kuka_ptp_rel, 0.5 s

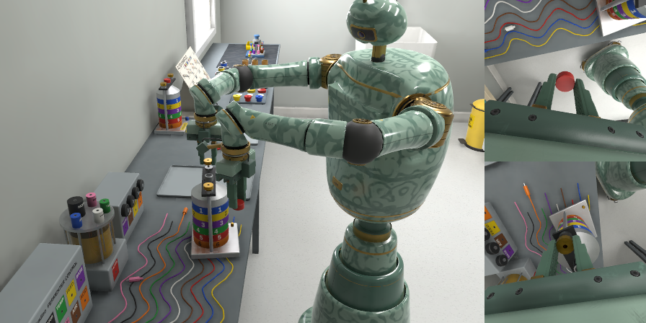R joints 90 26 -79 83 126 -121 -146, 527 -125 260, 0 1 -100, -90 44 1, 25. L joints 107 31 -99 84 135 -108 37, 531 174 291, -1 2 -100, -76 -65 -1, 30. Torso joints 373. Base. Camera 846 1162 920, -28 -85 -45, -95 32 -1

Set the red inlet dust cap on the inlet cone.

R: PTP_REL {A1 -0.47, A2 0.25, A3 -0.28, A4 0.22, A5 -0.77, A6 0.83, A7 1.47}
R: GRIP(0.5)
L: PTP_REL {A1 0.03, A2 0.00, A3 -0.01, A4 0.06, A5 0.01, A6 0.00, A7 0.06}
L: GRIP(0.0)
